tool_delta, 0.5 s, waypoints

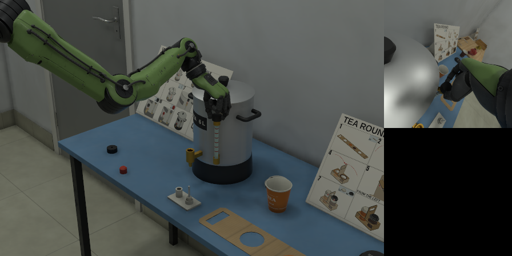R 70 757 1617, 1 100 1, 87 0 -50, 12, tips 9 29 125, 19 67 125, 7 45 69, -10 41 62. Base. Camera 1026, 0 44 90, 100 1 0

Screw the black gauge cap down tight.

R500500499500500501508t502495500i499505500m500500500r500500499 B500500500
